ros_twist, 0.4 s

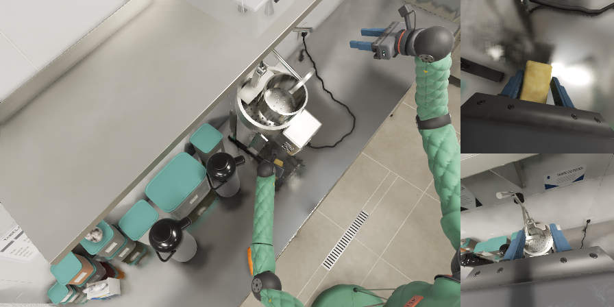R 732 -513 837, 90 0 -44, 0 -100 -1, 50. L 857 -309 31, 8 -54 -84, -99 -15 0, 56. Camera 483 242 1612, 35 -26 -90, -75 -66 -10

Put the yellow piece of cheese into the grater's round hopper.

right_twist: {linear: {x: 0.000, y: 0.000, z: 0.000}, angular: {x: 0.00, y: 0.00, z: 0.00}}
right_gripper: {position: 0.050}
left_twist: {linear: {x: 0.001, y: 0.000, z: -0.001}, angular: {x: 0.00, y: 0.00, z: 0.00}}
left_gripper: {position: 0.050}
